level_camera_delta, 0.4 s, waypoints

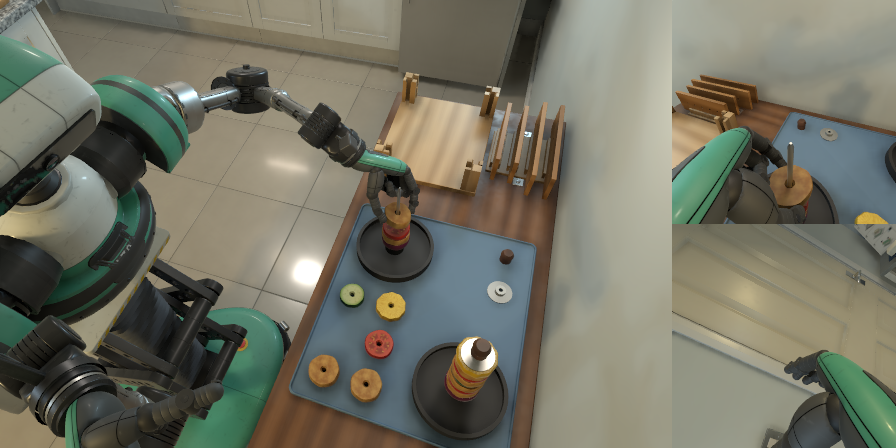R -127 394 49, 98 -17 -1, 1 11 -99, 96, tips 15 -12 123, 21 106 124, 4 106 125, -13 107 122, -28 104 102. L 77 719 533, 19 82 -54, -94 -1 -34, 28, tips 15 -16 124, 15 -74 125, 6 -44 64, -10 -42 57, -22 -41 52. Base. Camera 855, -5 82 58, 100 6 0

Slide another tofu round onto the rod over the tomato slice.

R500501500501500500500 L500528500500499500486t501494499i501507499m500500501r500500500l500500500 B500500500
